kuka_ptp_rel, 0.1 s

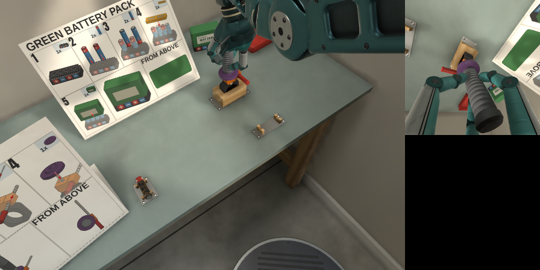R joints -29 46 45 -4 -114 -9, 548 255 148, 24 17 -96, 76 58 29, 26, tips 0 -20 151, 20 11 151, -17 10 151. Torso joints 844. Base. Camera -26 223 650, 54 13 -83, 9 -99 -10

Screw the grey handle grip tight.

PTP_REL {A1 -0.02, A2 -0.17, A3 0.38, A4 4.77, A5 1.16, A6 13.02}
GRIP(10.7)
